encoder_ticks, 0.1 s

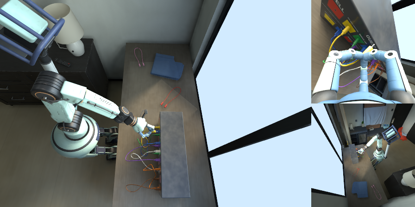R joints 14 -4 134 63 -7 0, 442 -146 249, 63 -30 -72, 6 -90 43, 1, tips 0 -8 133, 6 4 129, -7 7 134. Torso joints 217. Base. Camera 369 -411 1208, 13 43 -89, 98 -20 5
2203,2004,3573,2765,1964,2043,1,0,-8,133,6,4,129,-7,7,134,217,0,0,2048

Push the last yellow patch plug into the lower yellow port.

2076,2036,3592,2898,1834,1903,0,0,-1,128,2,2,127,3,-1,126,217,0,0,2048
